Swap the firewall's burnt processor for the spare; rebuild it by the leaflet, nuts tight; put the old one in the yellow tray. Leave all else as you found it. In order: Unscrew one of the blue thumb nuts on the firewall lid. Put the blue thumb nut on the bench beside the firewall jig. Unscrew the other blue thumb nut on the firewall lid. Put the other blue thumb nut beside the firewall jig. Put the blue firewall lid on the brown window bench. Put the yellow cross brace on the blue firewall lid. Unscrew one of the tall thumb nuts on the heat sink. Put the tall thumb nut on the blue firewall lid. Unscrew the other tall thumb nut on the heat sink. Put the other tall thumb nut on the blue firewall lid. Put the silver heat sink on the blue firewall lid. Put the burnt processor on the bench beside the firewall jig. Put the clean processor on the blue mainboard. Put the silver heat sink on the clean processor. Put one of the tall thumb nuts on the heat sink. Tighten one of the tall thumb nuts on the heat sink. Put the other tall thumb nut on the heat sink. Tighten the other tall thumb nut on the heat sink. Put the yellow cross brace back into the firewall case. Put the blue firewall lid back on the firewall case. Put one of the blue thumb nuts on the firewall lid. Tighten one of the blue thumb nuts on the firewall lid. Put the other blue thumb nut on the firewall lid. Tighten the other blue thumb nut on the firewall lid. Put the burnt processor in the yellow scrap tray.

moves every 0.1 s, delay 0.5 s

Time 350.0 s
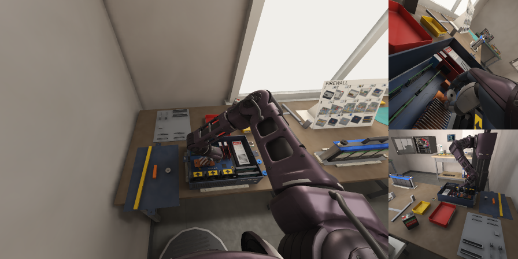C548 R526652334500600500597500525021t511521604i520556605m505555604r492535547l482535543e546559318 E488548

R499499499501444501500t501500500m500501500r500499503l500500502e561514475
R499499499501444500500t501499500i500501500l500499502e559512470
R500499499500444500500r500500505l500498505e553508468
R501500500500444500500r500500504e542505471
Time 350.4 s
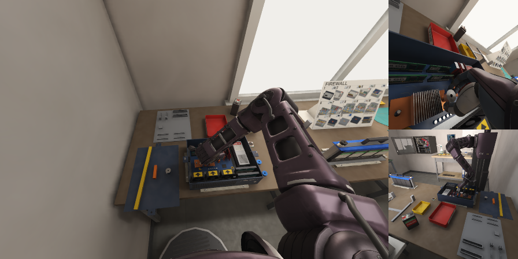C548 R525652334500600499550501587026t512520604i520559605m505558604r492535547l482535543e560559316 E488548

R501500500500444501500m500501500r500500503l500500503e524496483
R499499501500448502500r500500502
R499498502501467502500m500501501l501500501
R499498502501487501500r500500501
